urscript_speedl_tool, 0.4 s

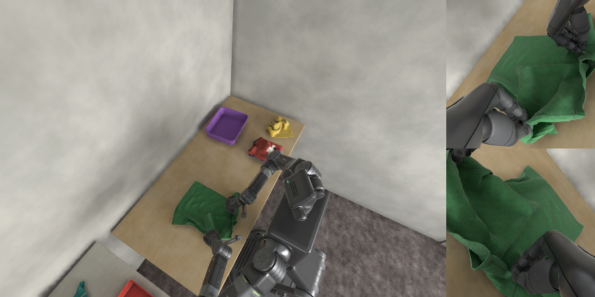R 60 1359 539, 14 99 -2, -98 14 13, 0, tips 14 42 124, 22 49 125, 4 51 125, -13 47 121, -28 49 109. L -43 1310 357, 0 100 0, 50 0 -86, 0, tips 16 -38 126, 22 -52 126, 6 -51 127, -13 -47 122, -27 -49 109. Base. Camera 1383, 0 80 60, 100 0 0

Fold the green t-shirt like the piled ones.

speedl(in_tool([-0.016, -0.011, -0.092, -0.18, 0.01, 0.02]), a=5) # right
rq_move(255) # right
set_thumb([0.000, 0.000, 0.000]) # right
set_index([0.000, 0.000, 0.000]) # right
set_middle([0.000, 0.000, 0.000]) # right
set_ring([0.000, 0.000, 0.000]) # right
set_little([0.000, 0.000, 0.000]) # right
speedl(in_tool([-0.014, -0.020, -0.046, 0.00, 0.00, 0.00]), a=5) # left
rq_move(255) # left
set_thumb([0.000, 0.000, 0.000]) # left
set_index([0.000, 0.000, 0.000]) # left
set_middle([0.000, 0.000, 0.000]) # left
set_ring([0.000, 0.000, 0.000]) # left
set_little([0.000, 0.000, 0.000]) # left
set_base([0.000, 0.000, 0.000])
